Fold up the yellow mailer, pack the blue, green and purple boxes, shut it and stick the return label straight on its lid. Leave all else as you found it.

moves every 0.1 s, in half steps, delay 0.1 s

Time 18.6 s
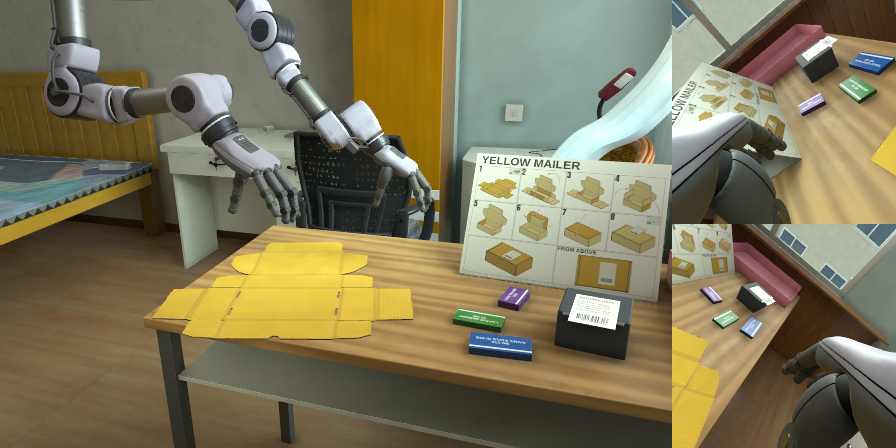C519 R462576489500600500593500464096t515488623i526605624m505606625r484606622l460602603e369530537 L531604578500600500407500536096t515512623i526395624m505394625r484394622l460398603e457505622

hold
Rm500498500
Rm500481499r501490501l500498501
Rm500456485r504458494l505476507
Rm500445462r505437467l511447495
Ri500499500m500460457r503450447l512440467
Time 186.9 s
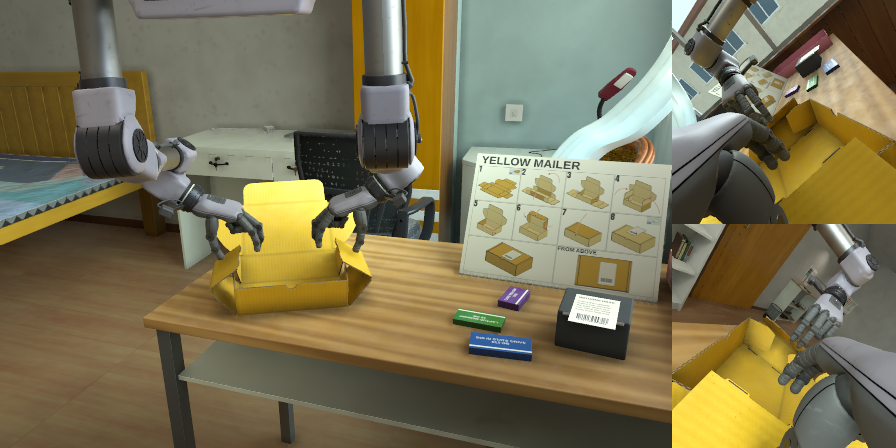C519 R494618552475597503403476490070t515504624i524589625m505590625r489540566l473537559e516546484 L439617547524597505403524500071t515496624i524410625m505410625r489460566l473462559e406544475

R452466472527488502500 L516476509512492495500t500495500i500504500m500504500
R437482461532484500500 L523476509516488496500t500492500i499508500m500507500
R440512468533482498500 L530480515521486496500t500490500i499510500m500510500
R458546480527488493500 L533488519521486496500t500489500i499510500m500511500
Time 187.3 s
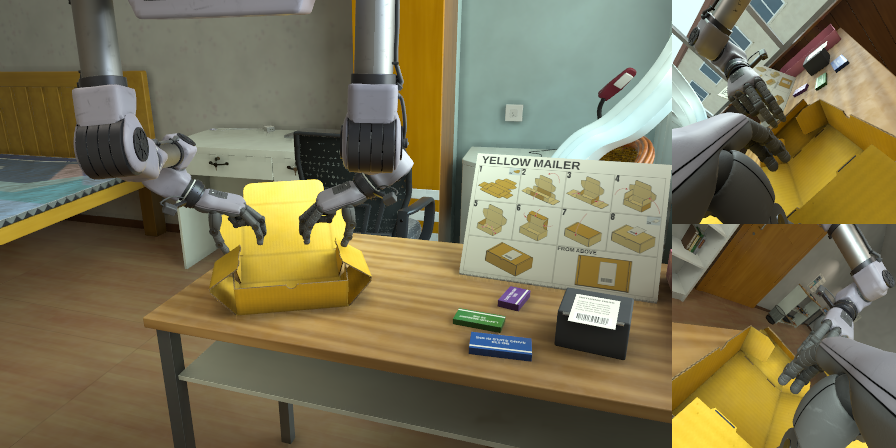C519 R484614547474595519405479478070t515504624i524589625m505590625r489540566l473537560e504545473 L442613549526595516404527496059t515490624i524416625m505416625r489460566l473462559e410542470

R478572490518496489500 L529496517520488498500t500490500i499510500m500511500
R493580496513500489500 L523504513517490498500t500497500i500502500m500502500
R498582499514500492500 L516510509516492500500t501487498i499507499m500506498r500499498l500500498
R499570497511502493500 L506520506511492502500t500501500i500503500m500503500r500500501l500500501
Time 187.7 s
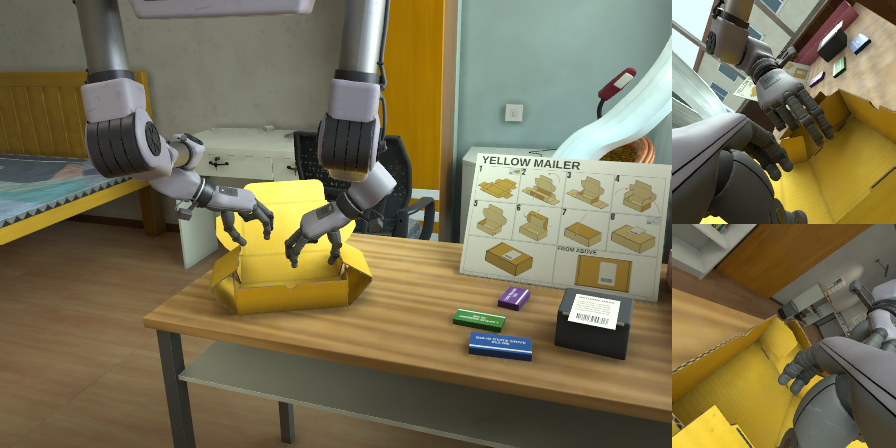C519 R480628545479593530405488472070t515504624i524589625m505590625r489540566l473537560e501544474 L448612553526592531405530492040t515480624i523425625m505425625r489460566l473462559e415541467

R499556497508502493500 L500528504506494501500t500501500i500501500m500500501r500500501l500500501
R498544499507500495500 L496530502503496502500t500492498i500505499m500504499r500500499l500500499
R500536500506500497500 L491528499504498505500t500500501i500501500m500501500r500500501l500501500
R501530498 L487518499505498507500t500496500i500503500m500503500r500500499
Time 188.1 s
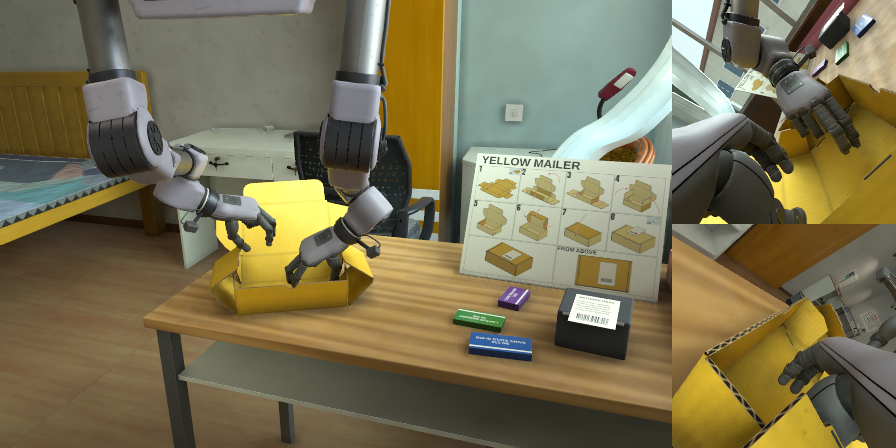C519 R479640546483592536404493472070t515504624i524589625m505590625r489540566l473537560e501545477 L448618554523590536405529489028t515473623i522431625m505430624r489460565l473462559e415541468

R501522498 L482510499504498509500t500505501i500497501m500498501r500500501l500500501
R498520499500500500500 L473504503505498507500t500504500
L464504502505498507500i500498500
Rt503499501 L458508501505500507500t500503500
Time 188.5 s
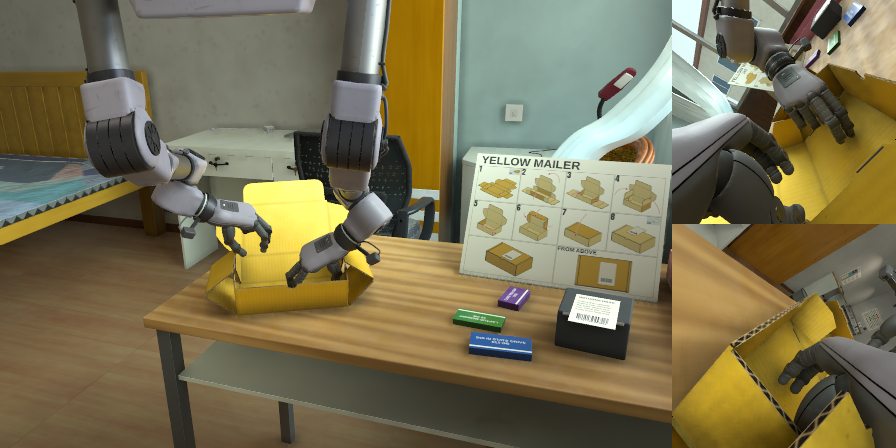C519 R480641545484591538404494472070t513505624i524590625m505590625r489540566l473537560e501545477 L443620555518590539404524489033t515477624i523429626m505429625r489460566l473462559e412541466

Rt504499501 L458512501507500508500t500502500
Ri500499501 L469522510508498509500
Rt505499501 L482532515508498507500
R500520500 L491532520506498506500t500501501
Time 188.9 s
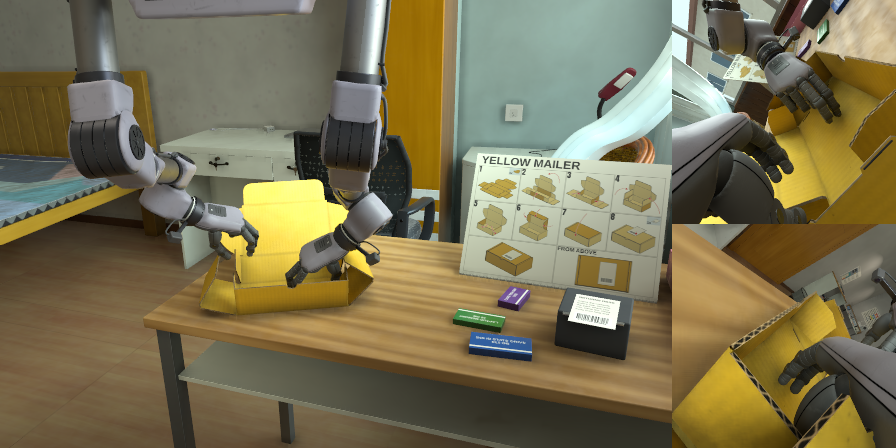C519 R480641545484591538404494473070t513504624i524589625m505590625r489540566l473537560e501545477 L436624556512589544402519489035t515479624i523429625m505429625r489460566l473462559e408542468

Rt506499500 L494528515
Rt506498500i500499500 L498516508501500503500t500499500
Rt503501500m500498500
Rt503507500i500496500m500496500r500501498l500500498
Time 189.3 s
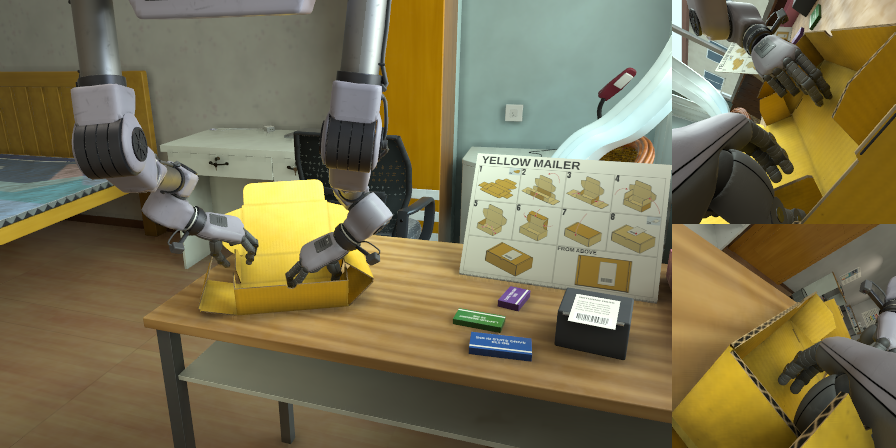C519 R480641545484591538404494472070t513505624i524590625m505590625r489540566l473537560e501545477 L435629559510589545402517489035t515479625i523429625m505429625r489460566l473462559e408543471

Rt502505501m500497500r500500497 Lt500499500
Rt502504501i500497501m500499500r500500497l500500497
Rt502502501m500501500r500500497
Ri500498500r500501499l500501499 L497498501
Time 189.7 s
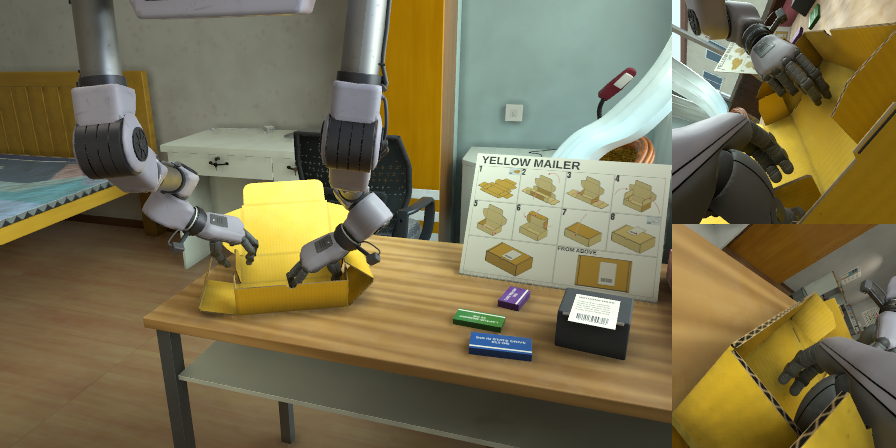C519 R480641545484591538404495473068t513506624i524590625m505587625r489540563l473538557e501545477 L435629559510589545402517489034t515478624i523429625m505429625r489460566l473462559e408543471

Rt503501500m500502500 L496498500
Rr500500501
Rt503500500r500500502l500500501
hold
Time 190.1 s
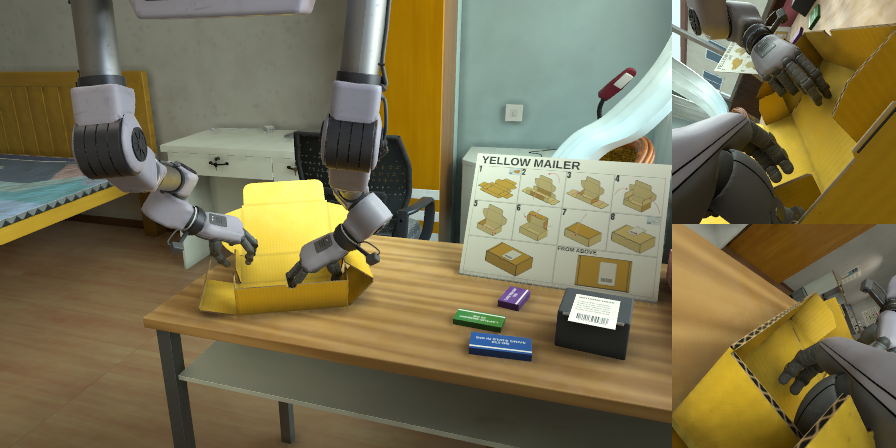C519 R480641545484591538404495473069t512505624i524590625m505588625r489540563l473538556e501545477 L435628559510589545402517489034t515477625i523429625m505429625r489460566l473462559e407543471

Rl500499501
Ri500499501r500500501 Lt500496500i500503500m500504500
Rl500500501 Lt500495500i500505500m500505500
Lt500495500m500505500
Lt500495500i500505500m500505500
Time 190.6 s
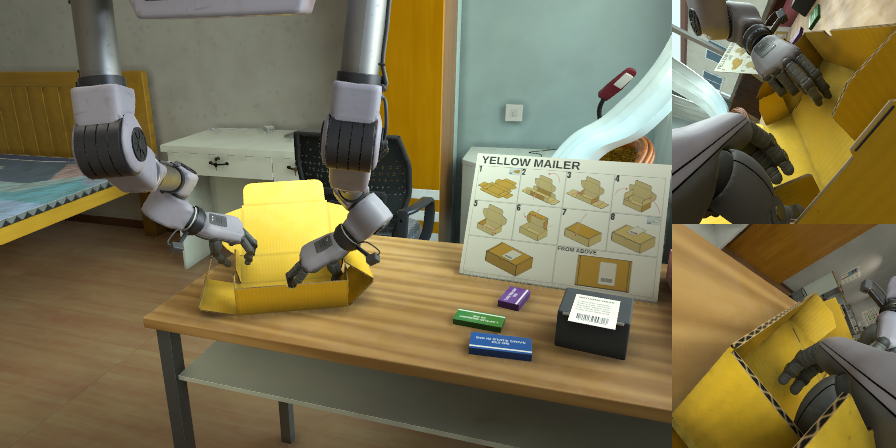C519 R480641545484591538404494473069t513505624i524590625m505588625r489541564l473538558e501545477 L435628559510589545402517489026t515474625i522432625m505433625r489460566l473462559e407543471

Lt500495500i500505500m500505500
Lt500496500i500505500m500505500
Rr500500501 Lt500495500i500505500m500505500
Lt500495500i500505500m500505500
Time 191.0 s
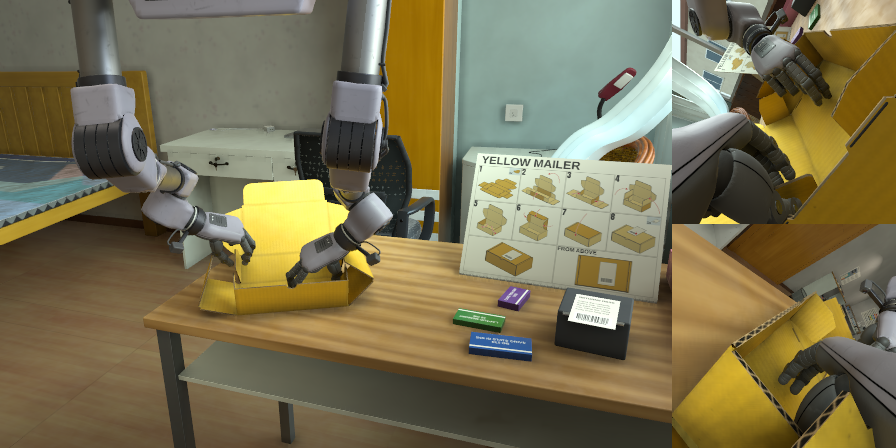C519 R480641545484591538404494473069t513505624i524590625m505588625r489541564l473538558e501545477 L435628559510589545402517489015t515468625i522438625m505439625r489460566l473462559e407543471

Lt500495500i500505500m500505500
Lt500495500i500505500m500505500
Lt500495500i500505500m500505500
Lt500495500i499506500m500506500
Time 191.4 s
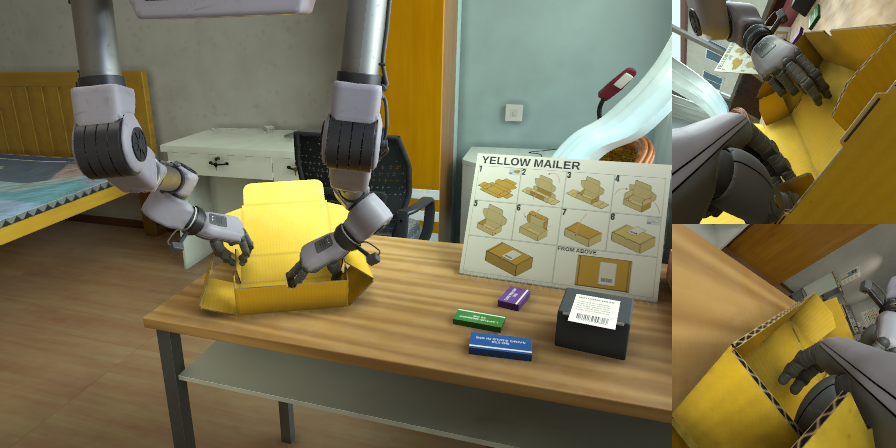C519 R480641545484591538404494473069t513505624i524590625m505588625r489541565l473538558e501545477 L435628559510589545402517489003t515462625i521444626m505445626r489460566l473462559e407543471

L498500496t501494498i500503499m500503498
L499502490502500501500t502482492i499507496m500508494r500500498l500500498
L501506482503498502500t504471485i499512493m500513491r500500497
L505508475504498500500t504470484i499514493m500515491r500500497l500500497
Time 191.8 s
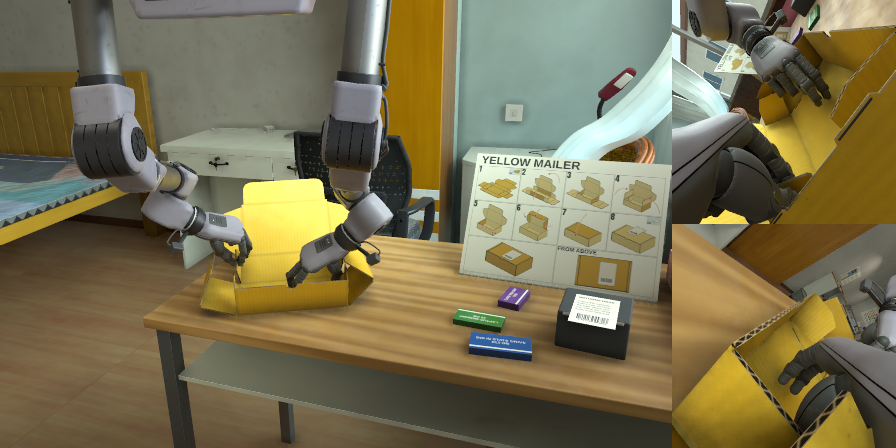C519 R480641545484591538404494473069t513505624i524590625m505588625r489541565l473538558e501545477 L435629558509588546402516489000t515460624i521447625m505446625r489460565l473462558e408542469

L504512470506498501500r500500497
L503516467509500501500t505472486r500500497l500500498
L503520467509498501500t506472486r500500497l500500498
L502522469507498500500r500500497l500500498
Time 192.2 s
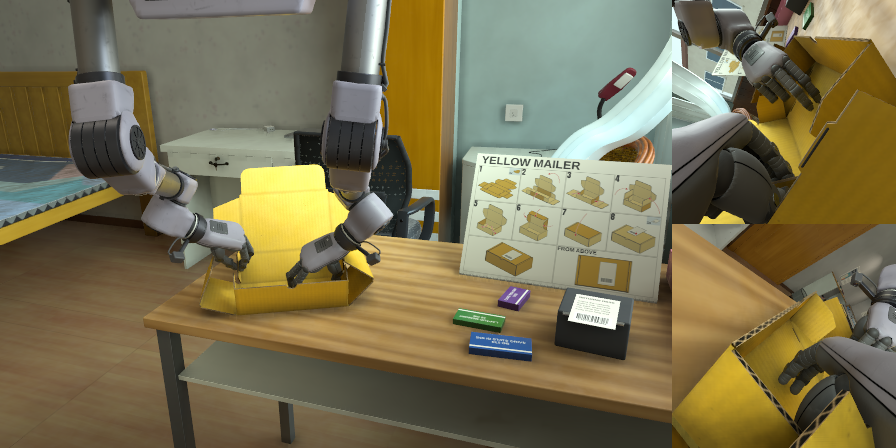C519 R480641545484591538404494472069t513505624i524590625m505588625r489541565l473538558e501545477 L436631553509585551402516489000t513459623i521447624m505446624r489460561l473462556e408541465

L503522471506498501500
L501524475503500502500r500499497l500499498
L501522482502500501500
L498520487
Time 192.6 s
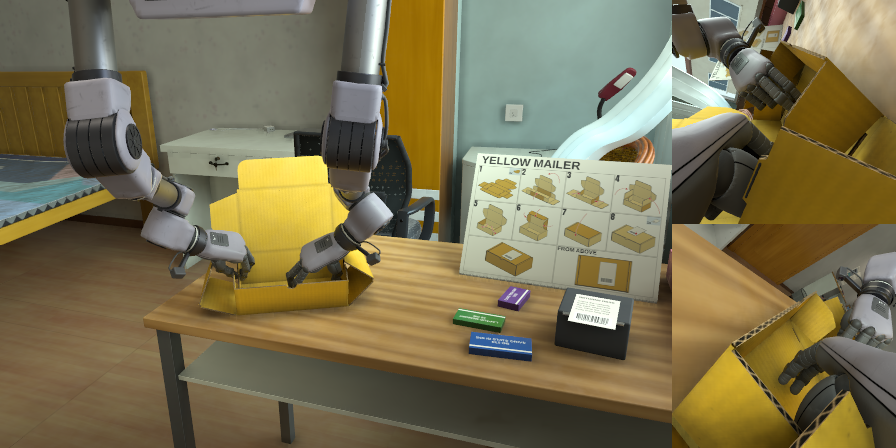C519 R480641545484591538404494472069t513505624i524590625m505588625r489541565l473538558e501545477 L437635548507583556402516489000t513459623i521447625m505446624r488459557l473462553e408541464

L498520492t508471486m500515493r500499499l500499498
L498520496498500499500
L498516499
hold
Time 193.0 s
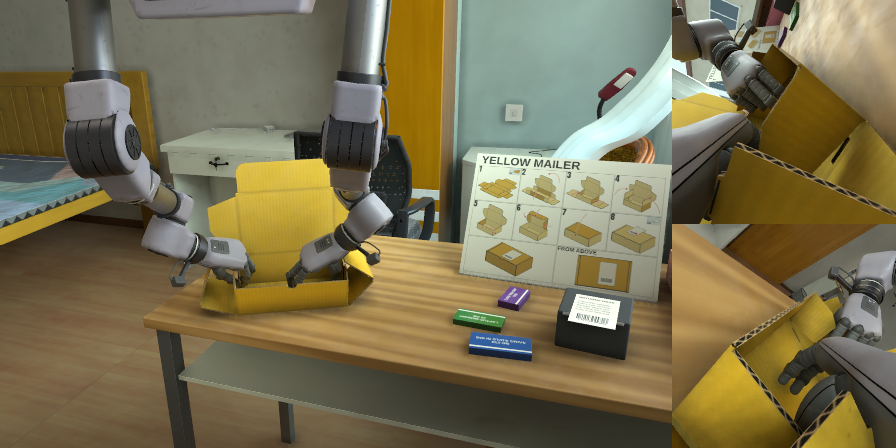C519 R480641545484591538404494473069t513505624i524590625m505588625r489541565l473538558e501545477 L437637547507582556402516489000t513458623i521447625m505446624r488458556l472461551e407541465

hold
R500510500 L497510501
R502494501 L497512501
R503452502494498503500 Lt509472486i499515493r500499500l500499500
R502406504486498508500 L497512501t506472485
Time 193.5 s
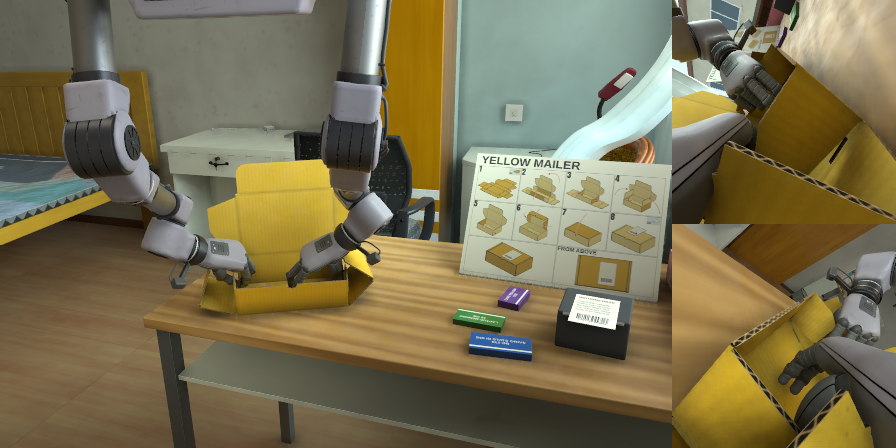C519 R480640545484591537404494472069t515505624i524589626m505588625r489541565l473538558e501545476 L437638547508582556402517489000t513458623i521447625m505446625r488458556l472461551e407541465

R504386505482498511500t500499500m500501500r500499501l500500501
R505386503480504514500
R514406492478530526500
R523432481474558538500
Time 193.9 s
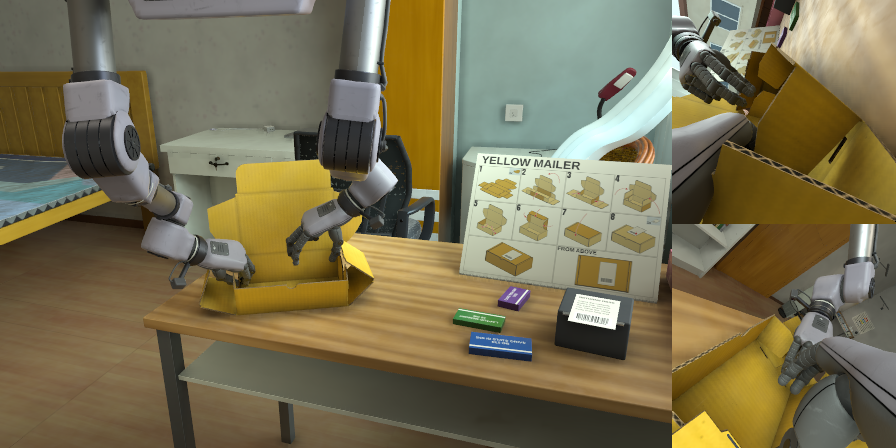C519 R481617546476593527405482476069t515505624i524589626m505589625r489540566l473538559e503544469 L437638547508582556402517489000t512458623i521446625m505446625r488457556l472460551e407541465

R531458470472578544500
R531476470474586545500
R531492467475586543500
R533500466475588543500
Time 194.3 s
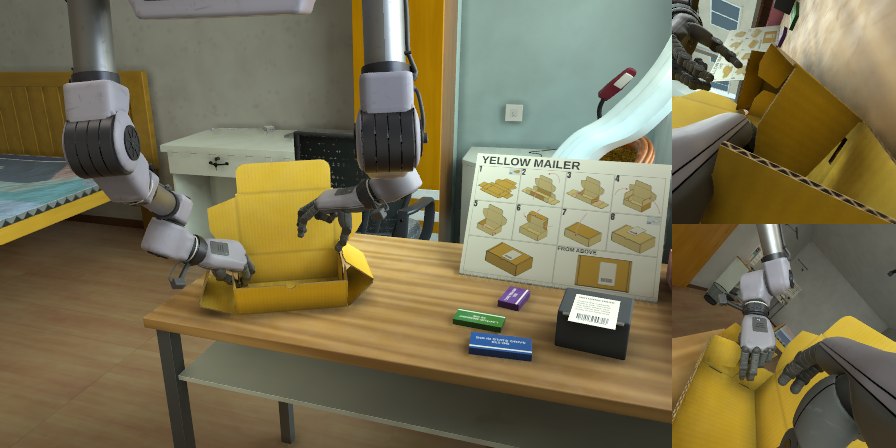C519 R486609540463589526417456533070t515505624i524589626m505589625r489540566l473538559e519538450 L437638547508582556402517489000t512458623i521447625m505446625r488457556l472460551e407541465

R538510462475590543500
R538520462476588542500
R536528465480582539500 Lt508473486
R531530470483574534500
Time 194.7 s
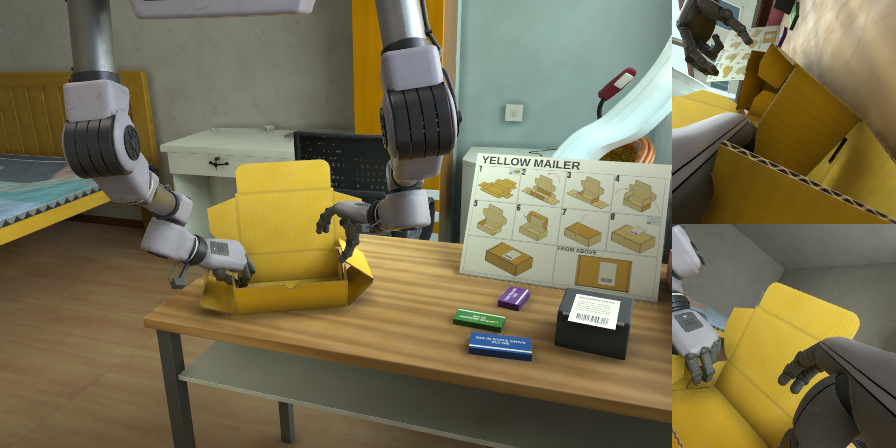C519 R493612534456582536469448580070t515505624i524589626m505589625r489540566l473538559e524530438 L437638547508582556402517489000t512458623i521447625m505446625r488457556l472460551e407541465

R526538478486562529500
R519554488493548524500
R514552508498534515500
R507532525498516508500
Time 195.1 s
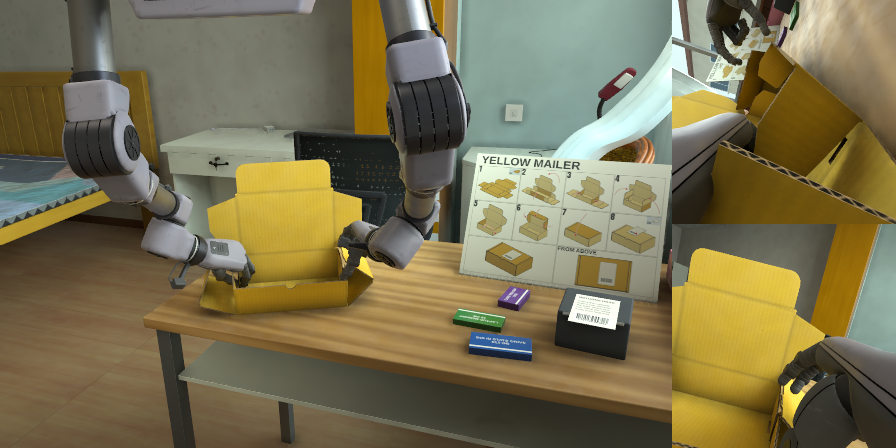C519 R498621530458577548513454588070t515505624i524589626m505589625r489540566l473538559e524532440 L437638547508582556402517489000t512458623i521447625m505446625r488457556l472460551e407541465

R500514532494504506500
R496506530494498503500
R497502521495498501500
R500502512
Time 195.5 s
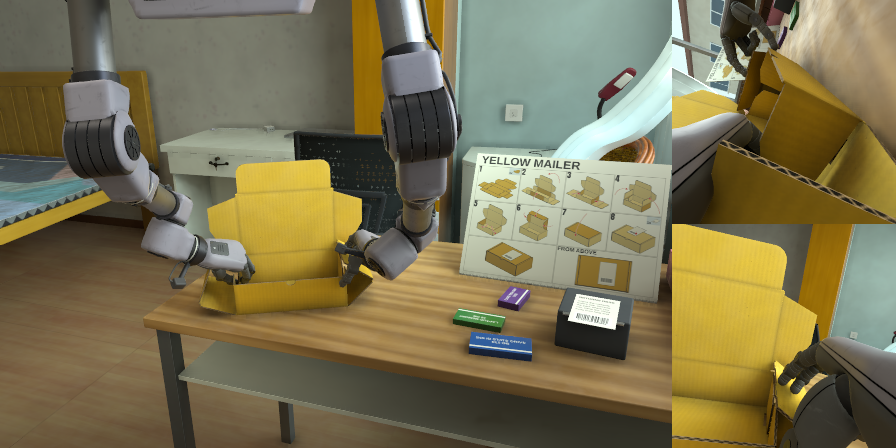C519 R498624536457578546518457589071t515504624i524589626m505589625r489540566l473538559e523535444 L437638547508582556402517489000t512458623i521447625m505446625r488457556l472460551e407541465

hold
hold
hold
R495502501494494499500t500502501 L498510499
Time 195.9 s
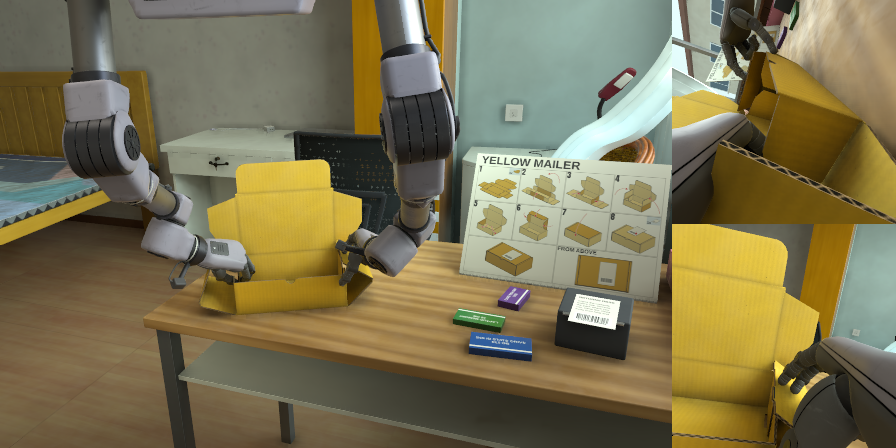C519 R498624537457578545518458589071t515503624i524589626m505589625r489540566l473538559e523535444 L437638547508582556402517489000t512458623i521447625m505446625r488457556l472460551e407541465

R489506503488488497500 L498508499
R489506507484484495500 L497506501
R488504509484480491500 L499502502500500500500
R488504509485480489500 L499500502
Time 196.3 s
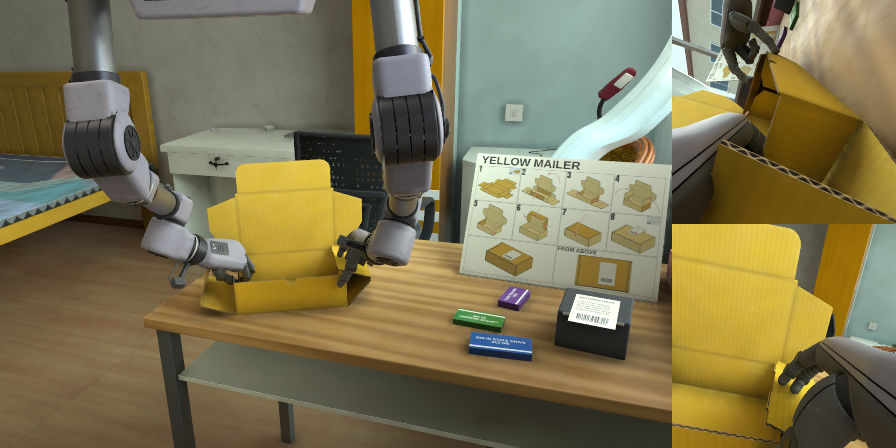C519 R496626538455583532506467594070t515504625i524589626m505590625r489540566l473538559e517535444 L437637547508582557402517489000t513458623i521447625m505446625r488457556l472460551e407541465

R490506506488488493500 L499500502
R495510501490494497500
R496516500m500499501
R494518499494498499500
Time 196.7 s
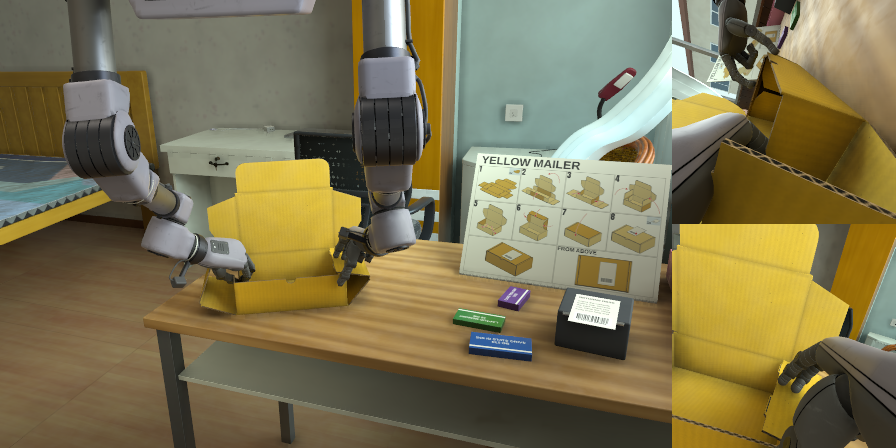C519 R495626538456586526499471596071t515504625i524589626m505590623r489540566l473538559e513536445 L437637548508582557402517489000t513458623i521446625m505446625r488457556l472460551e407541465

R494518499
Rt500503499m500499503
R495518497
Rm500499504
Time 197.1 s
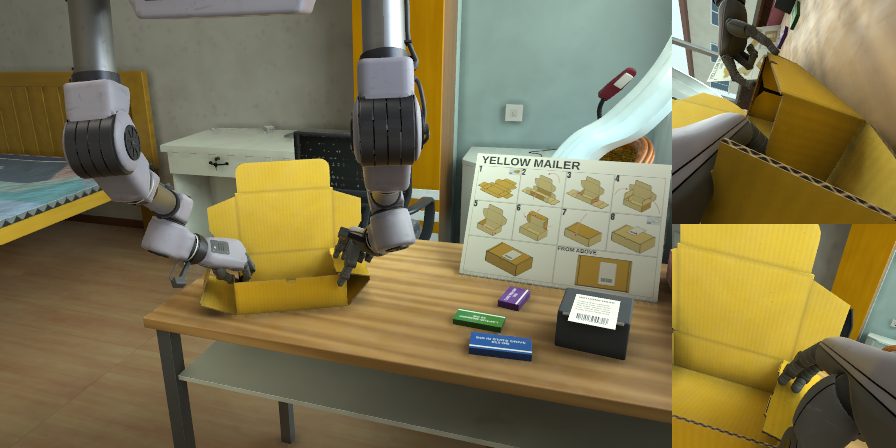C519 R495626538457586526499471596071t515503624i524589626m505590623r489540566l473538559e513536445 L437637548508582557402517489000t513458623i521446625m505446625r488457556l472460551e407541465

Lt505480492i499511496m500512494
Rm500499504 L498500499t502494498i500503499m500504498
Rm500499504 L500500500500500500500t500501500i500500499m500499500
Rm500499504 L502498501i500499500
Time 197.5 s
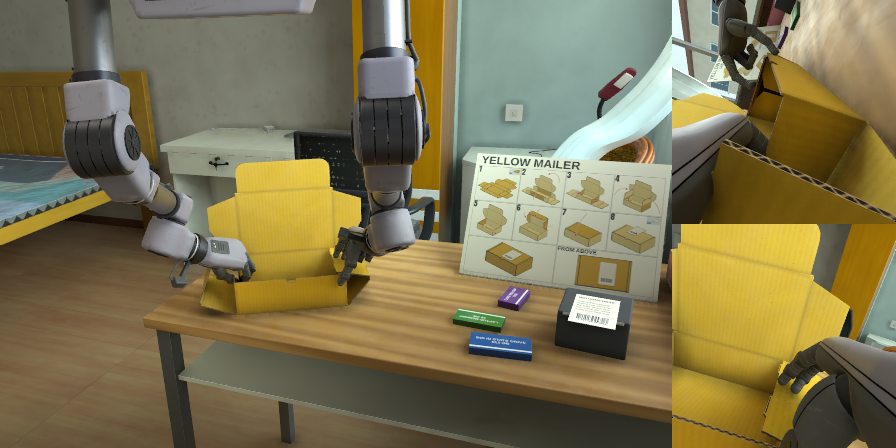C519 R495626538457586526499471596071t515504624i524589626m505589624r489540566l473538559e513536445 L437637548508582557402517489000t513460623i521445625m505445625r488457556l472460551e407541465

L502494501i500499500m500499500
Rt499504501 L502482501t500500499i500499500m500499500
L503466502t500502500i500497500m500497500
L504440500498500499500t501508500i501492500m500493500r500501503l500501503
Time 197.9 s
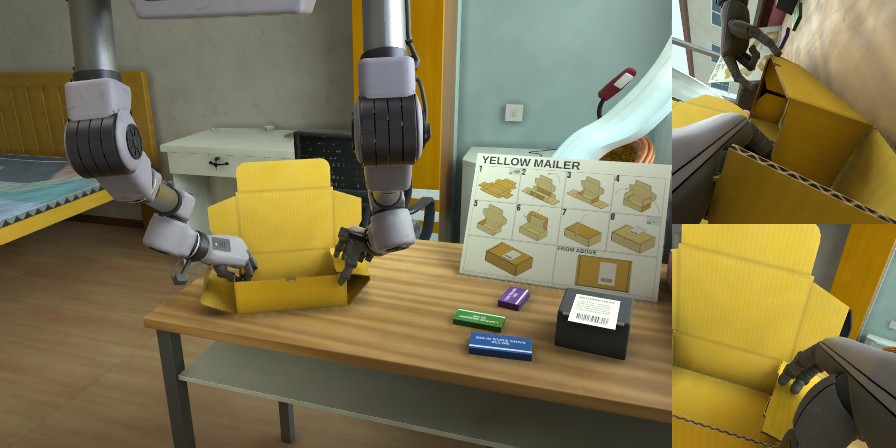C519 R495625538457586526499470596070t515504624i524589626m505589625r489540566l473538559e513535445 L438633547508582557402517489003t512461623i521443625m505443625r488457556l472460551e409540462

Rm500500503 L503420499494502494500t502513501i501490500m500490500r500502506l501502505
L498414496480504486500t502513501i501489500m500489500r500503507l501502506
Rt500503500 L490418494467508477500t501512501i501489500m500489500r500502506
L473436494462510466500t501511500i501489500m500489500l500501503
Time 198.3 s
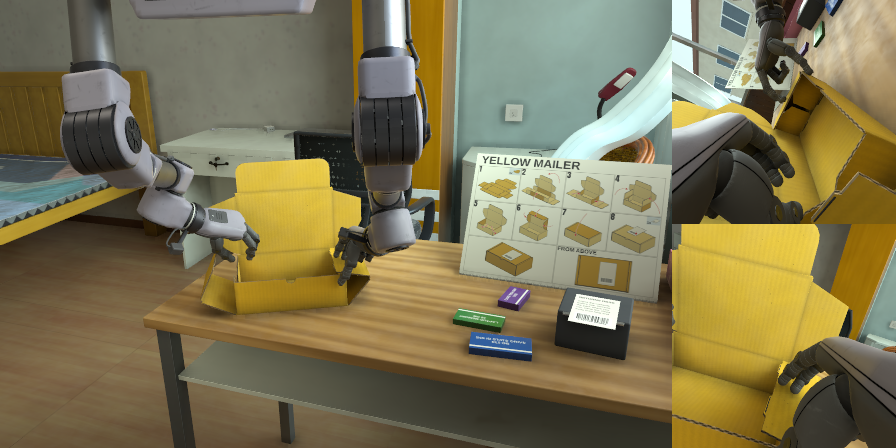C519 R496625538457586526499471596070t515505625i524589626m505590625r489540566l473538559e513535445 L439617546517588545404525489030t515476624i523430625m505430625r489460563l473462557e409537456

L456456493461512459500t500511500i501489500m500489500r500500502l500500502
L437482489466514450500t500512500i501489500m500489500
L426502487474514448500r500500501l500500501
L426516492485510454500
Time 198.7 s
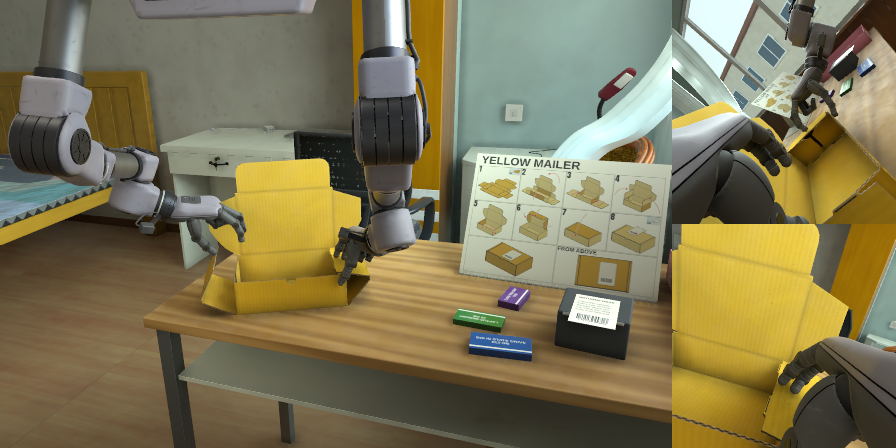C519 R495625538457586526499470596070t515505625i524589626m505590626r489540566l473538559e513535445 L429612542549585521415551489057t515489624i524417625m505417625r489460565l473462559e382539465

L441520498493506464500
L466514499496502479500
hold
Rm500498502
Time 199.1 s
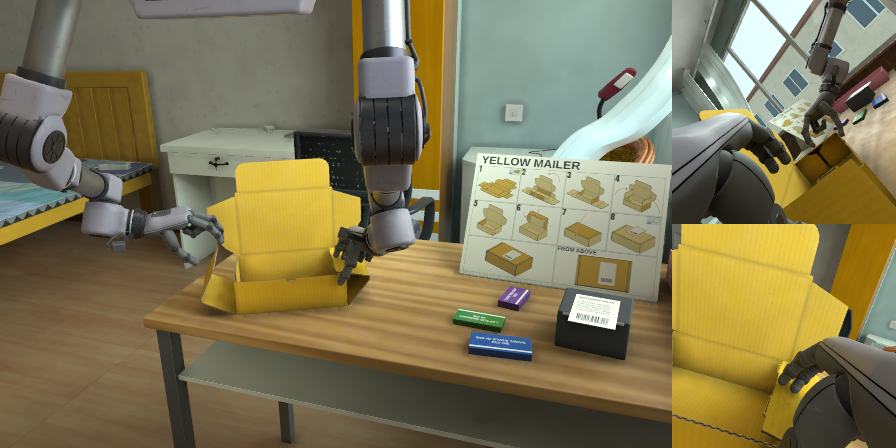C519 R495625538457586526499470596070t515505624i524589626m505591626r489540566l473538559e513535445 L422614541563576516425565488060t515491624i524416625m505416625r489460566l473463559e374539475

L496500502
Rm500497502 L495504501502500497500t500501500i500499500m500499500
Rt500502500 L482522499505498487500t500505500i500495500m500495500
L474540497509494480500t500508500i501492500m500492500
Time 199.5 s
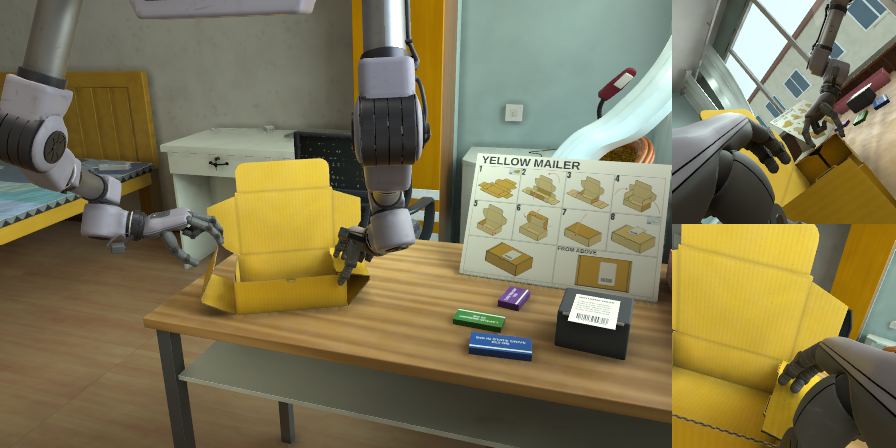C519 R495625538457586526499470596070t515505624i524589626m505591626r489540566l473538559e513536445 L421616541566573518427568489063t515492624i524414625m505414625r489460566l473463559e374540477

Rm500496502 L478548499510492478500t500510500i501490500m500490500
L488544500508492482500
L501534503504496489500m500496500
Rm500496502 L506522501501500494500t501502500
